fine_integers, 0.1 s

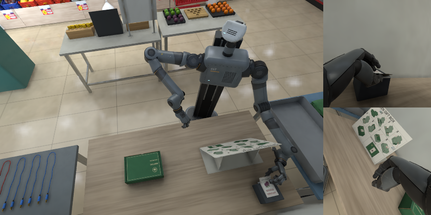R 421 -200 928, 0 0 -100, 58 82 0, 5, tips 17 36 124, 24 57 124, 6 58 125, -14 58 121. L 675 383 874, 60 -72 -34, -74 -34 -58, 20, tips 18 -30 123, 25 -67 124, 6 -67 124, -13 -40 66. Base. Camera 985 -204 1975, -53 -15 -83, -23 97 -4
42140,-19965,92811,9466,29922,22,526,1714,3578,12391,2443,5731,12429,560,5775,12454,-1357,5821,12123,67544,38297,87355,17794,-17296,17281,2050,1755,-3039,12263,2540,-6745,12400,560,-6733,12369,-1310,-3991,6566,0,0,0

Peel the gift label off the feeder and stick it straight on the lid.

42142,-19957,92815,9464,29921,23,501,1713,3523,12353,2435,5751,12435,560,5794,12463,-1401,5810,12126,67530,38252,87427,17790,-17285,17289,2457,1712,-2703,12389,2537,-6815,12484,560,-6833,12455,-1309,-4035,6628,0,1,0
